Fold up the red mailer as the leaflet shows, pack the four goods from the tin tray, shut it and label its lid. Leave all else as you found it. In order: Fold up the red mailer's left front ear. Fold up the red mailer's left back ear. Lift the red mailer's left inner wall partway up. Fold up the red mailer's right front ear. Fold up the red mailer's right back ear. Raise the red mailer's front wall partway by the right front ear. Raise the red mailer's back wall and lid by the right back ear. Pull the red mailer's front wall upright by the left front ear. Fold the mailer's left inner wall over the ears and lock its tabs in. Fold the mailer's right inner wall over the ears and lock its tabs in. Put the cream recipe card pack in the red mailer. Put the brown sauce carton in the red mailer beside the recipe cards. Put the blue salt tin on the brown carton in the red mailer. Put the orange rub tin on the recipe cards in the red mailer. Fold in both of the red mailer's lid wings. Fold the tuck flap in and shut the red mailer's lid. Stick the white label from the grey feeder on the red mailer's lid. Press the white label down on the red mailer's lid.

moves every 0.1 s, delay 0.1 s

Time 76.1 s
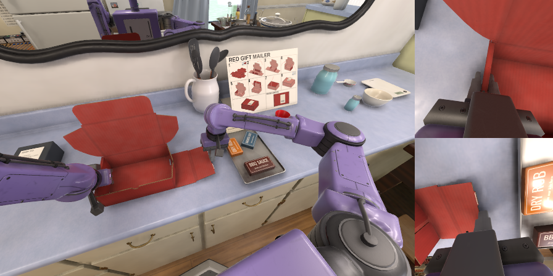C546 R504636345490600497596510527000e587583321 L405636323477583551595509529016e427521250

R480482495493500524500e518507488
R477486494492500526500
R475492493492500526500
R475495494492500525500
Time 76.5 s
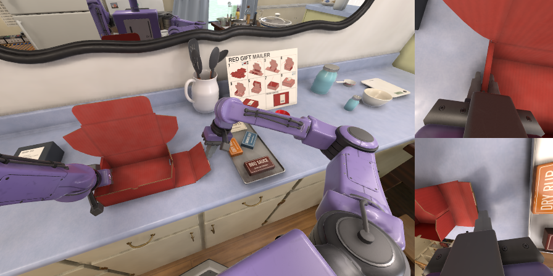C546 R499630344467594491590535526000e593584317 L405636323477583551595509529016e426521250

R475486496494500521500
R474474498495500517500
R471466499496500514500
R467466499497500512512e489501508
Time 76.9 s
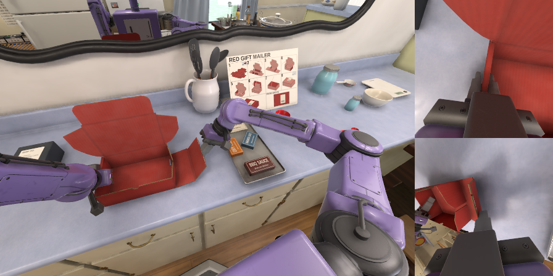C546 R491625342447583485580555523000e596586315 L405636323477583551595509529016e427521250

R465473499496501513500e488504508
R462480497496501514521e486509508 L499504502
R461491497496501514500e484512508
R459499497496500514522
